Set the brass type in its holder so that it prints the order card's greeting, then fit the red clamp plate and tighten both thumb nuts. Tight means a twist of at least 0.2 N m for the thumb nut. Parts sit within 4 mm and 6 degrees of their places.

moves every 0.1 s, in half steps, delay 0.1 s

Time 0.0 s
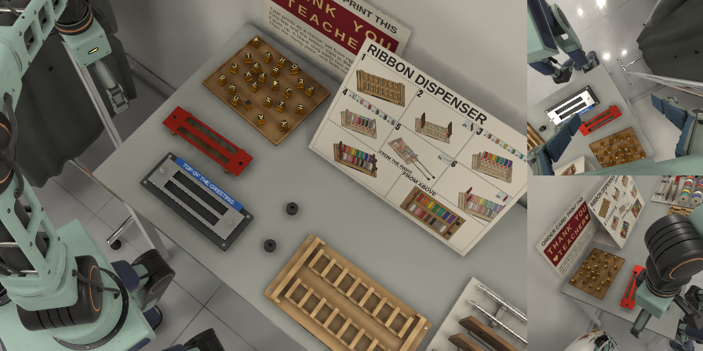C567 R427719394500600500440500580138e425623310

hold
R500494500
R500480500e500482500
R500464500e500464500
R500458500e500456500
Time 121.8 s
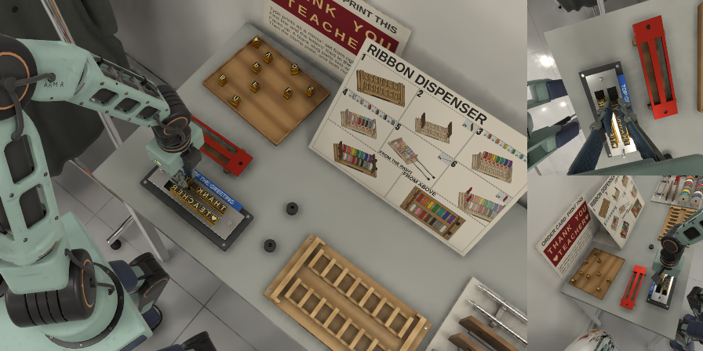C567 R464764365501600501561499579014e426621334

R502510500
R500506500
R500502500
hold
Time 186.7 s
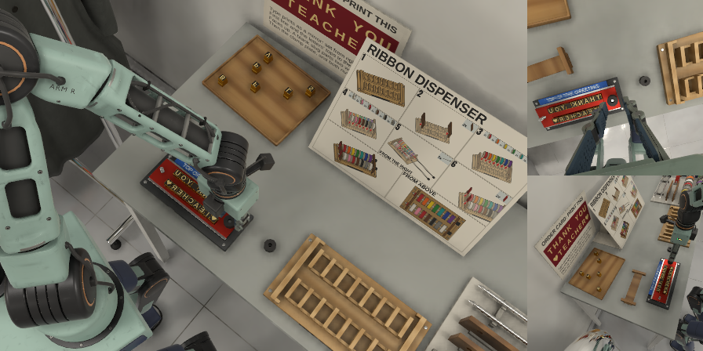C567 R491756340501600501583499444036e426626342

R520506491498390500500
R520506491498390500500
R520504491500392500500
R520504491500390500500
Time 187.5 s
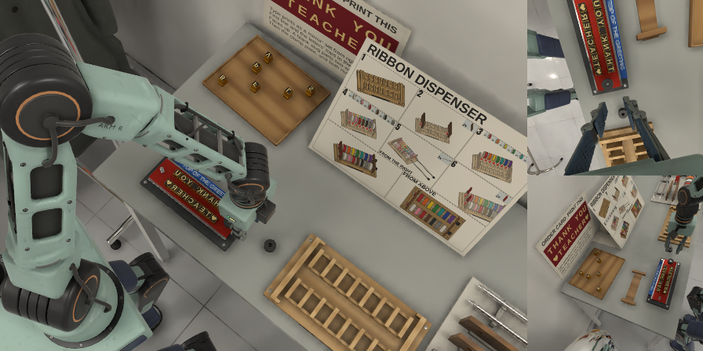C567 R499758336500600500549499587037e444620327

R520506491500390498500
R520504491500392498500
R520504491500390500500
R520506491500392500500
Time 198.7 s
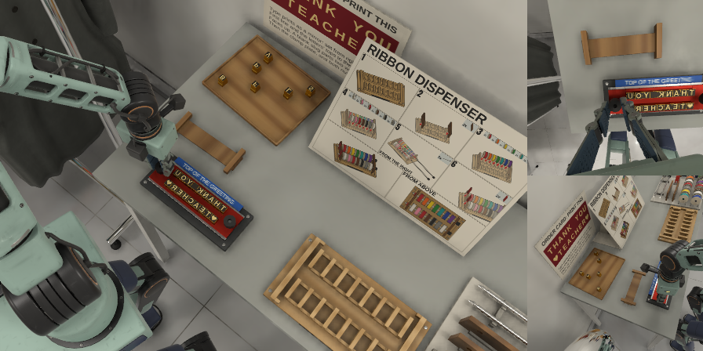C567 R450764372500600501585500447025e396631341

R503504496500566500500
R503504496498524500500
hold
hold
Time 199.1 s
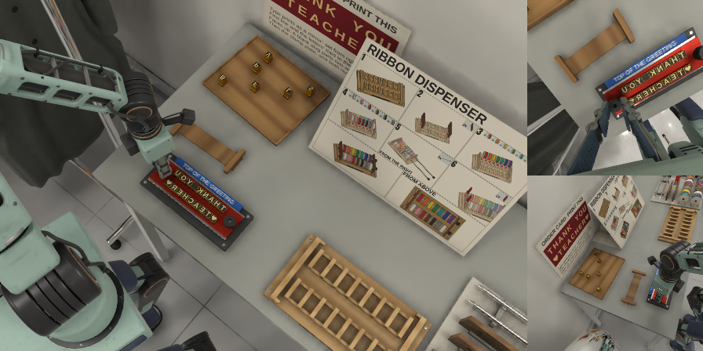C567 R450764372500600501558501418025e391636343

R503504496498502500510
R503504496498502500509
hold
hold
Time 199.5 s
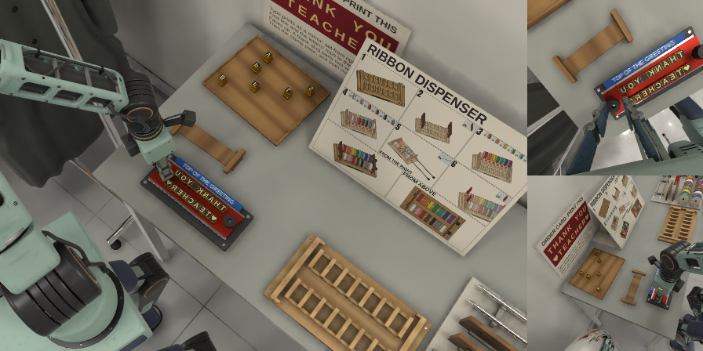C567 R451765371500600500557500418034e391636343

R500498502500492498500
R500500500500452500500
R498500500500408500500e533474487
R500500500500390500500
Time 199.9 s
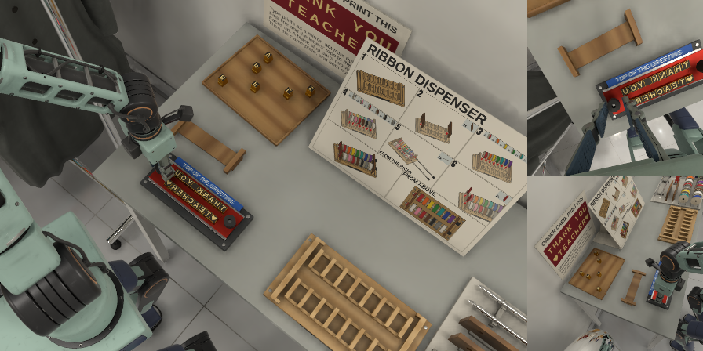C567 R450765371501600500575500434034e393635343

R500498500500386500500
R502498500500386500500
R500500502500384500500
R500500500498384500500
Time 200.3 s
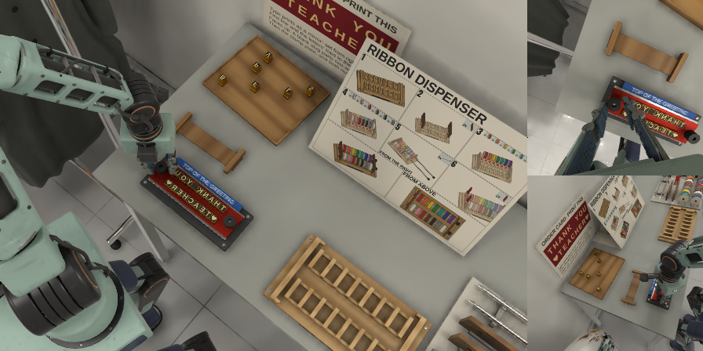C567 R451765371500600501599499514034e402628339

R500500500498386500500
R500500500500388500500
R500500500500386500500e536486488
R500500500500386500500
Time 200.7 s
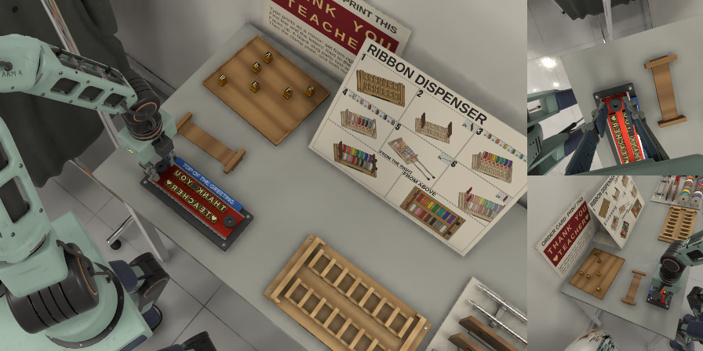C567 R450765371501600500553499585034e412624336

R498500500500388500500
R500498500500388500500
R500500500498388500500
R500500502498386500500
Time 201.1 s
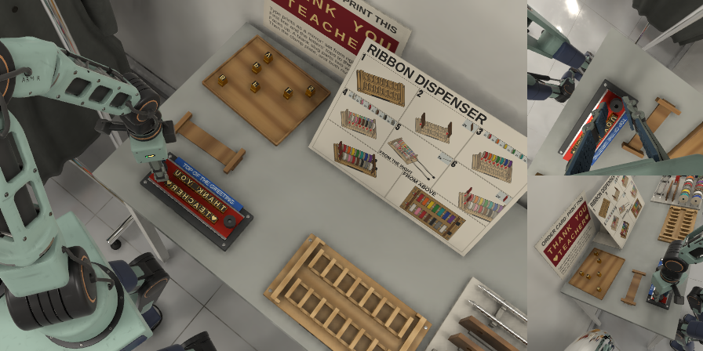C567 R450765371501600501470500595034e420621333

R500500500500386500500
R500500500500386500500e526496492
R500500500498388500500
R498500500498388500500
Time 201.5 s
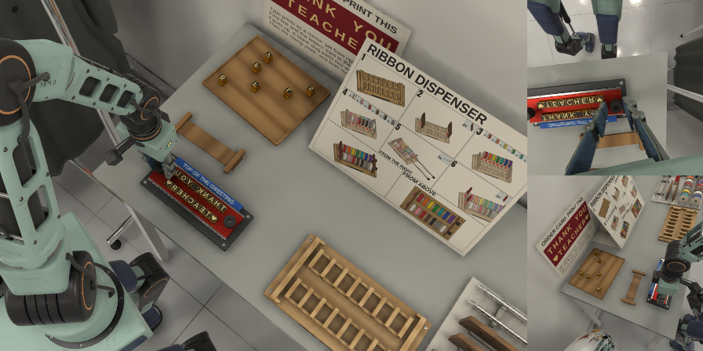C567 R450765371501600501408501539034e427620331

R500500500500388500500
R500500500500384500500
R500500500498386500500
R500500500498388500500
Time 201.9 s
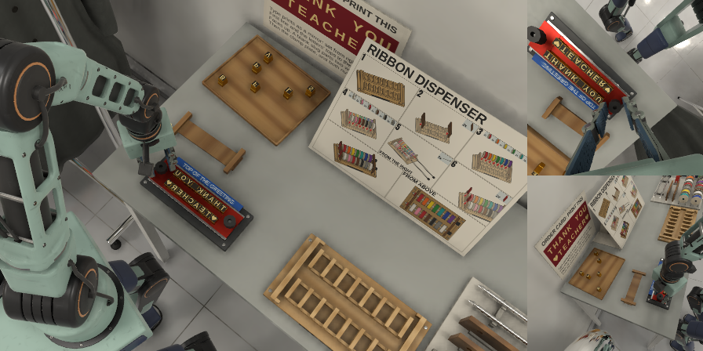C567 R450765371501600501411501455034e433619329

R500500500500388500500e519500493
R500500500500386500500
R500500500498386500500
R500500500498386500500
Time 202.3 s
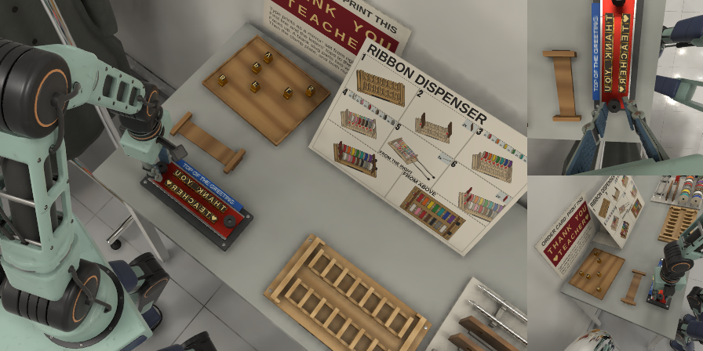C567 R450765371501600501476501403034e437619328

R500500500500386502500
R500500498500388502500
R500500500500388500500e519500493
R498500500500388500500
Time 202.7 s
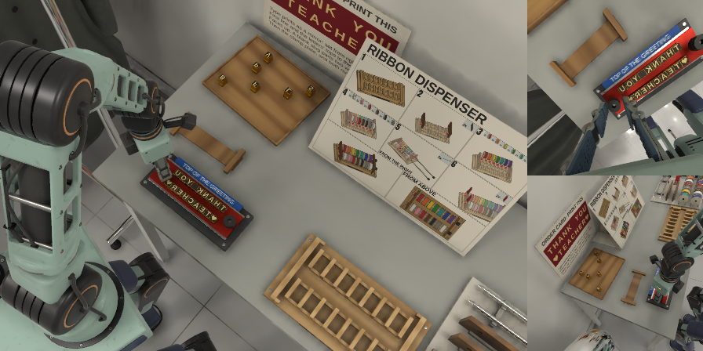C567 R451765371501600500558500418034e444620326

R498500500500394500480
R502500500500434500500
hold
hold
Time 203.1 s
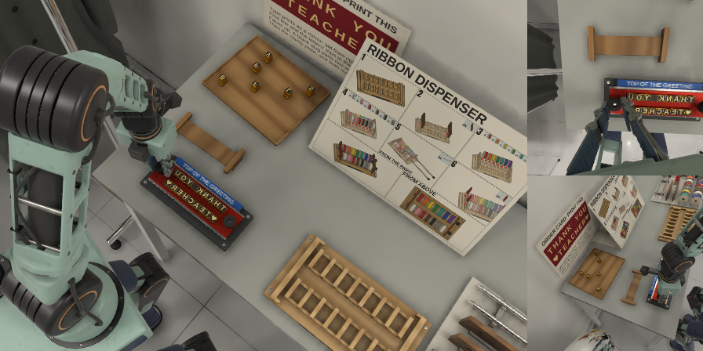C567 R450765371501600500595499468026e448620325

hold
hold
R500500500500508500500
R500500500500548500500
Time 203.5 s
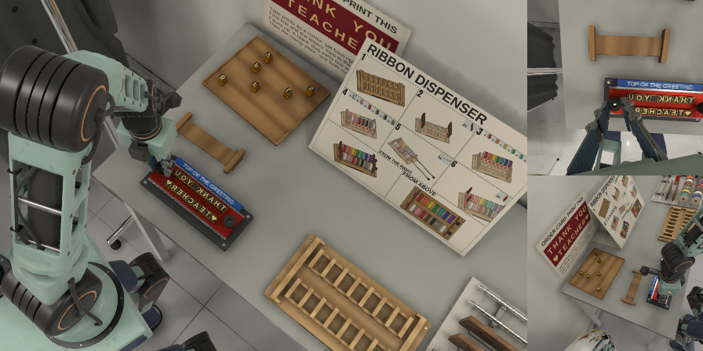C567 R450765371501600500594500467025e448620325

R500500500500590500500
R500500500500610500500
R502500500500614500500
R502500498500614500500
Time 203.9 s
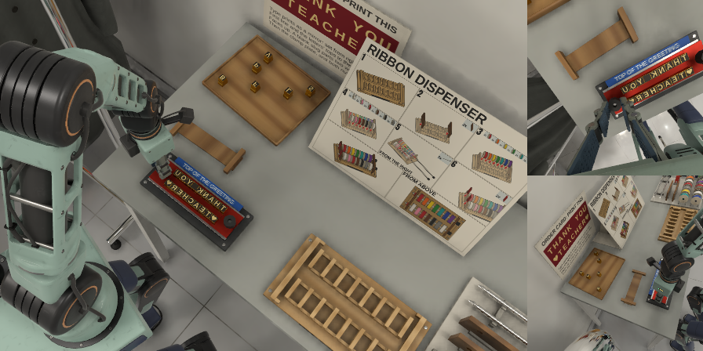C567 R450765371500600500554500416025e445620326

R502500498500614500500e468498509
R503500496500616500500
R503500496500614498500
R503500496500614498500
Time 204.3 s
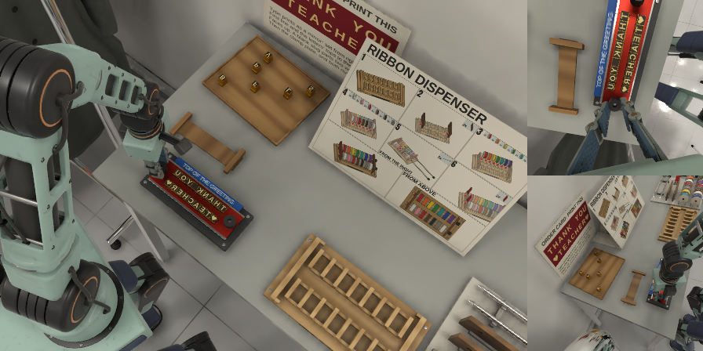C567 R450765372500600501470501405025e439619328

R503500494500614500500
R503500494500614500500
R503500492500612498500
R501500492498614500500
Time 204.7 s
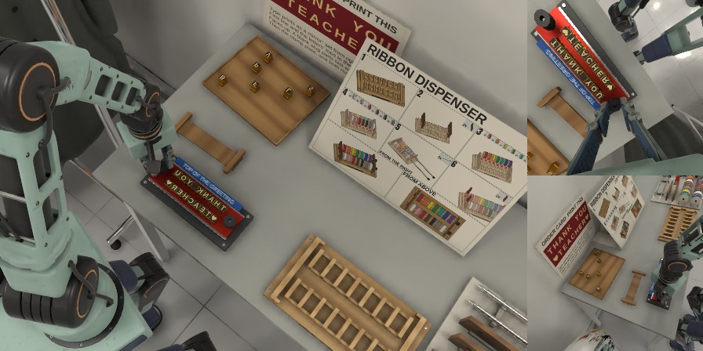C567 R450765372500600501408501460025e434619329

R501500492498616500500
R501500492498614500500e466504511
R499500492498614500500e464504510
R499500492500612500500e468504509
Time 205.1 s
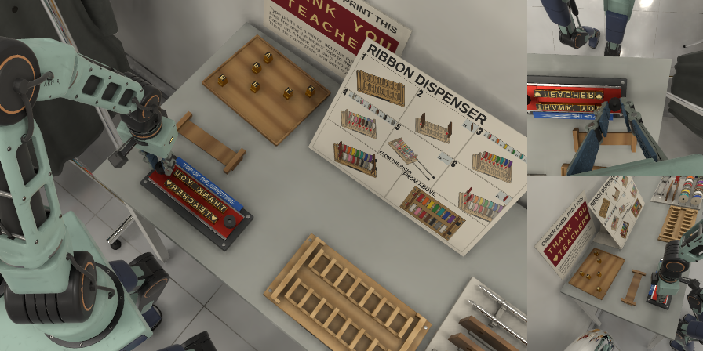C567 R451765372501600501410500544025e428620331

R499500492500616502500e468506509
R497500493500616502500
R497500493500614502500
R497500493500614502500
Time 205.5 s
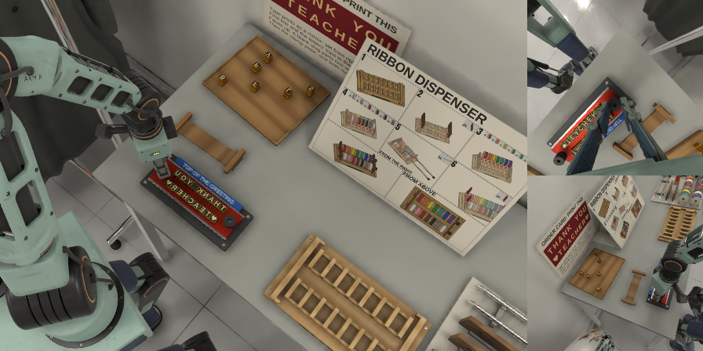C567 R451765372501600501476499597025e421621333

R497500495500614500500
R497500495500616500500
R496500497502616500500
R498500498502614500500e455518513
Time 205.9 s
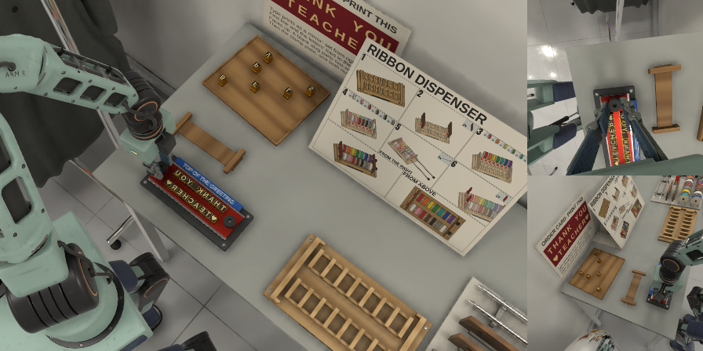C567 R451765371501600500558499581025e413623335

R498500498502614500500
R498500500500616500500
R500500500500614500500
R500500500500614500500
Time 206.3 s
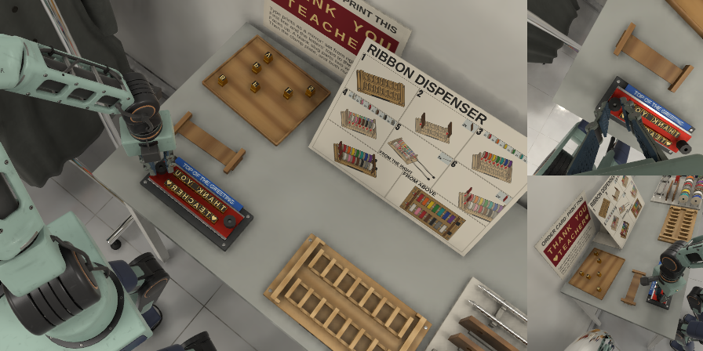C567 R450765371500600501600499508025e404627339

R502500500500612500500
R502500500500614500500e448536518
R504500501500606500500
R504500499500566498500
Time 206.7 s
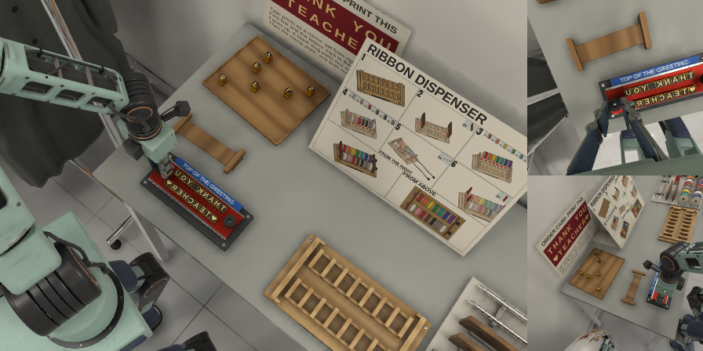C567 R450765371500600500572500431025e393634342

R504500499500524498500
hold
hold
R506500499500498498510
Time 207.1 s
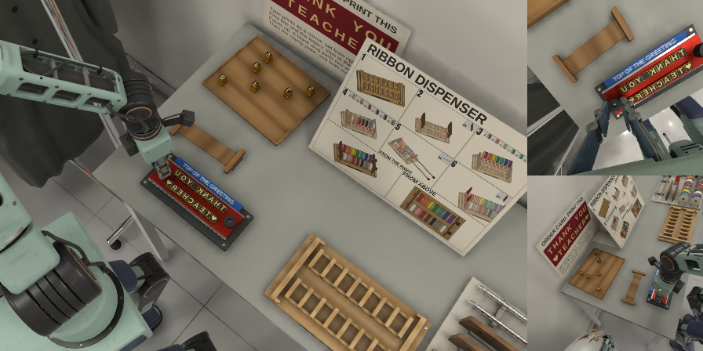C567 R450765371500600501557500418025e390637343

R506500499500498498509
hold
hold
R498500500500492500500
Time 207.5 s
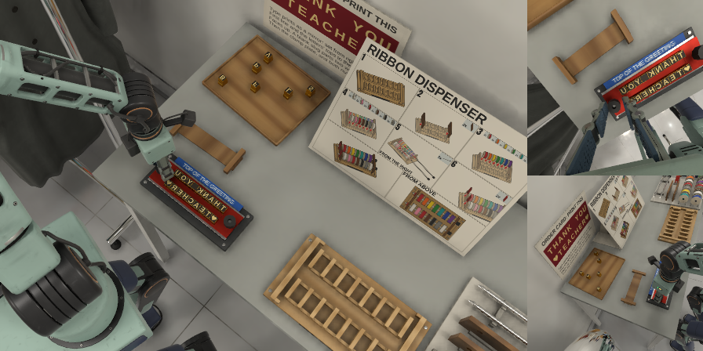C567 R451765371501600501557500418034e390637343

R498500500500452500500
R500500498498408500500
R500500498498388500500
R500500500500388500500e545470487
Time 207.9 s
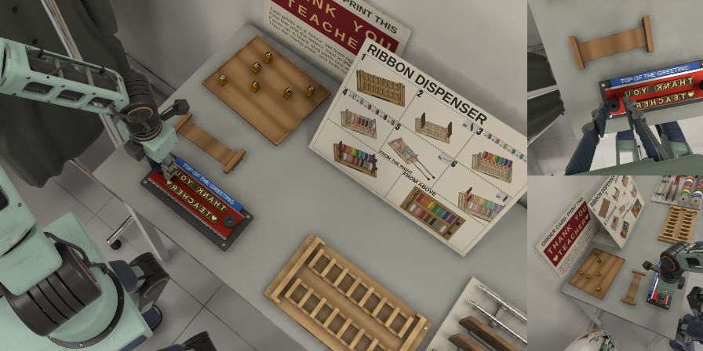C567 R451765371501600500588499452034e394633342

R500500500500384500500
R500500500498386500500
R500500502498388500500
R500498502500386500500
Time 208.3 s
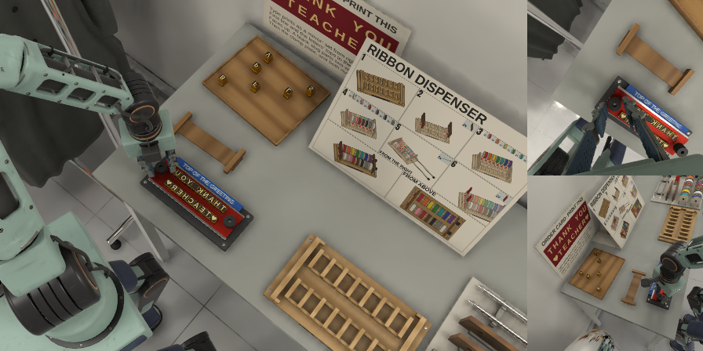C567 R450765371501600500593499536034e404627339

R500498500500386500500
R500500498500384500500
R500500500498388500500
R500498500498386500500e532492491
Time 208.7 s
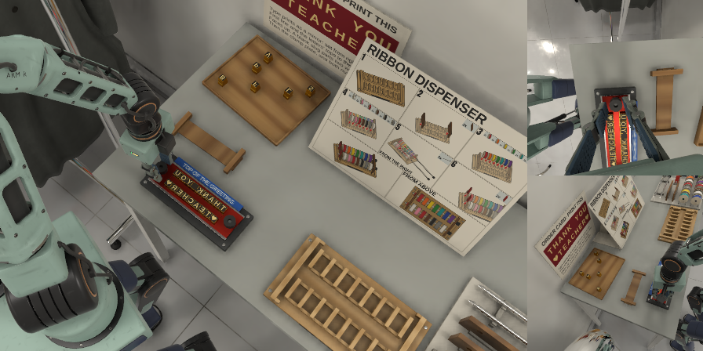C567 R450765371501600501533499594034e414623335

R500498500500386502500
R500500500500386502500
R500500500500388500500
R498500500498386500500
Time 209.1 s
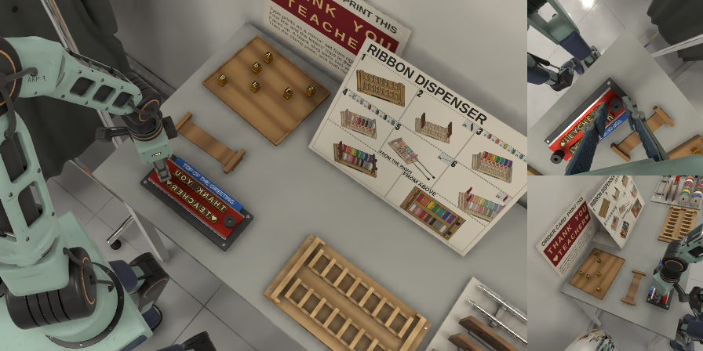C567 R451765371501600501450500586034e422621333

R500500500498388500500
R500500502500388500500e522498491
R500500500500388500500
R498500498500386500500
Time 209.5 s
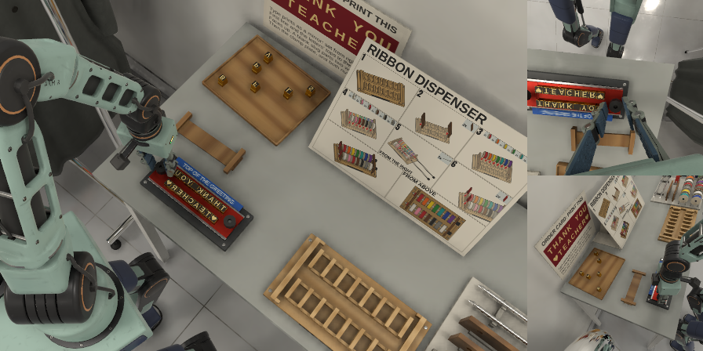C567 R450765371501600501402501519034e428620331

R500500500500384500500
R500500500500386500500
R500498500498386500500
R500498500498384500500
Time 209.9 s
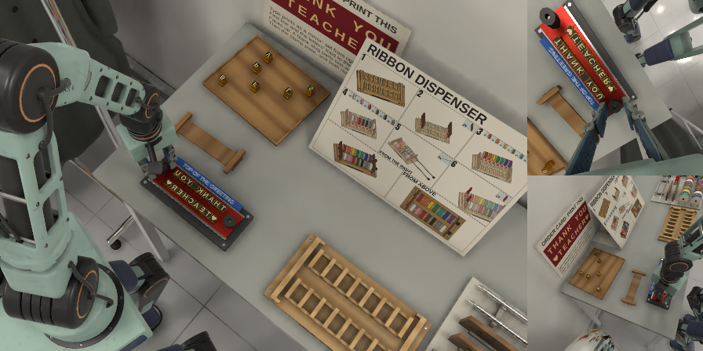C567 R450765371501600501422501437034e434619329

R500500500500384500500
R500502500500388500500e519500495
R500500500500386500500
R500500500500388500500
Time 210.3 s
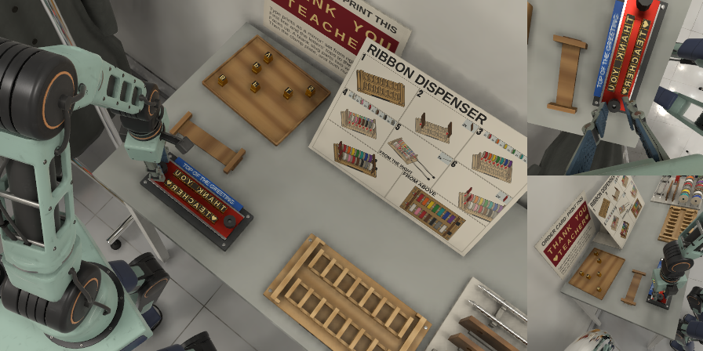C567 R450765371501600501497501400034e439619327

R500500500500386500500
R500500500500386500500
R500500500500388500500
R500500500498394500480e521502495
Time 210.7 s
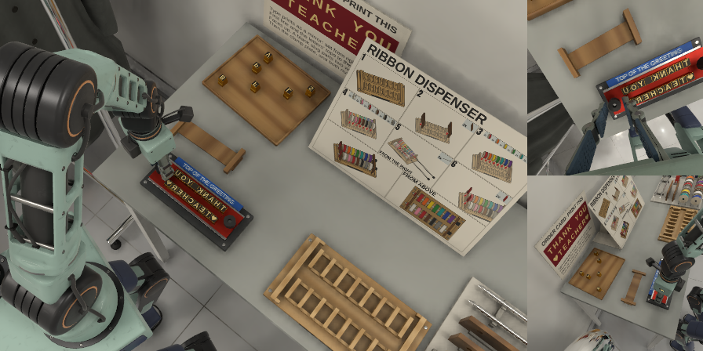C567 R450765371501600501574500433034e445620326

R500500500500432500500
hold
R500500500500498500500
hold
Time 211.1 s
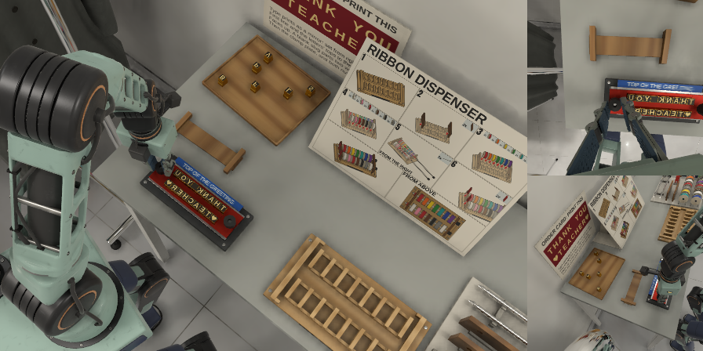C567 R450765371501600501595499468025e448620325

hold
R500500500500508500500
R500500500500548500500
R500500498500592500500
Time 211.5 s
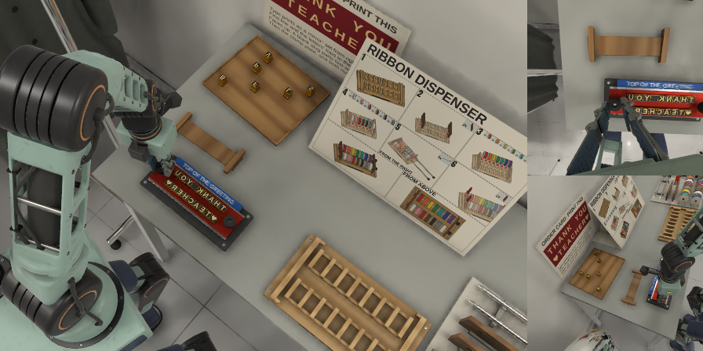C567 R450765371501600501592500461025e448620325

R500500498500610500500
R500500498500614500500
R500500498500614500500
R502500498500616500500
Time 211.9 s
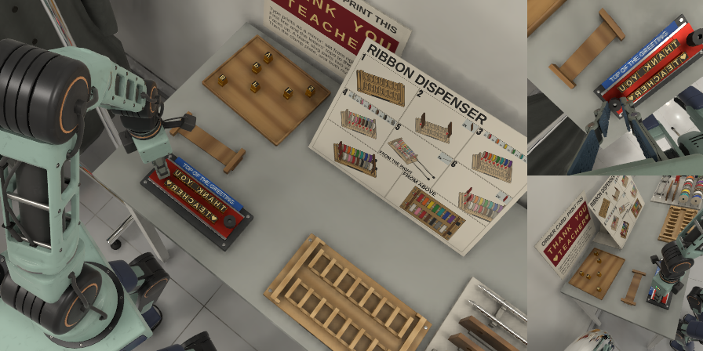C567 R450765372501600500535500406025e443619326

R503500496502614500500e470498507
R503500496502616500500
R503500496500614500500
R503500496500614500500
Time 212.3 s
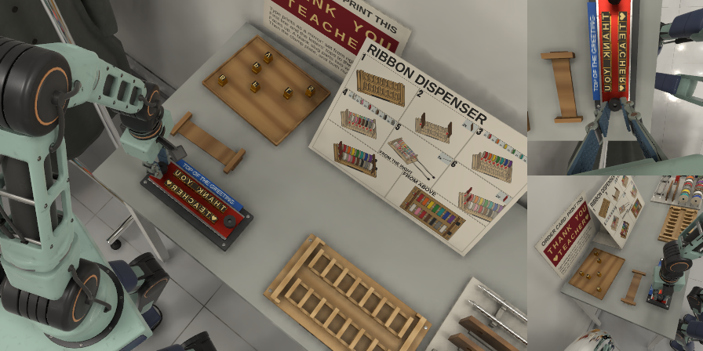C567 R450765372500600501451501413025e438619328

R501500494500614500500
R501500494498616500500
R501500494498616500500
R501500494498616500500
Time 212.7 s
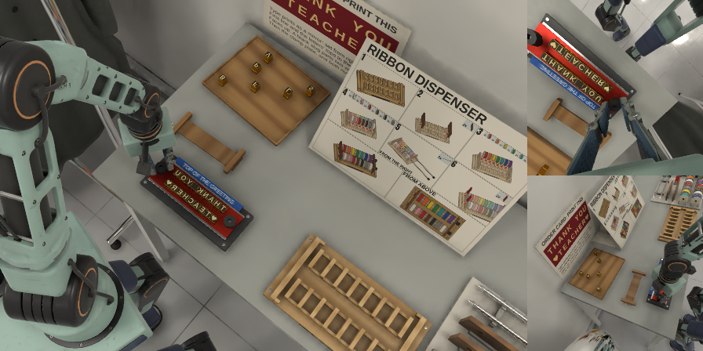C567 R450765372501600501402501480025e432619330

R501500494500614500500e466504509
R501500494500614500500
R499500494500614502500
R499500494500616502500
